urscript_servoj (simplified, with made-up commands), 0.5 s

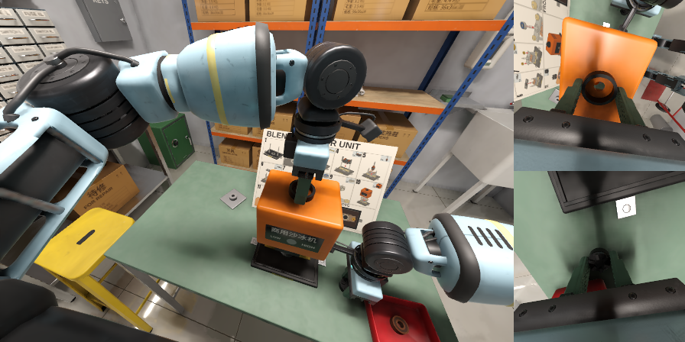R joints 114 44 -114 123 75 -70 -3, 388 -188 818, 0 -1 -100, 99 -11 0, 33. L joints 134 9 -90 88 109 -93 -15, 454 -25 1086, 0 -1 -100, -100 9 0, 54. Torso joints 423. Base. Head 12 40. Camera 188 17 1341, 75 15 -64, 20 -98 0
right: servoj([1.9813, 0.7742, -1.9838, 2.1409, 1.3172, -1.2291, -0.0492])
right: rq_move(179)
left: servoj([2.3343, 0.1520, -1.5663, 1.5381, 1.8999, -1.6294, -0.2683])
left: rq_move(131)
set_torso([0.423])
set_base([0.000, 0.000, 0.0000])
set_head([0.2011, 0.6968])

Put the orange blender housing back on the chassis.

right: servoj([1.9757, 0.7726, -1.9868, 2.1382, 1.3127, -1.2252, -0.0484])
right: rq_move(254)
left: servoj([2.2081, 0.1579, -1.6565, 1.6086, 1.7761, -1.5139, -0.2307])
left: rq_move(154)
set_torso([0.425])
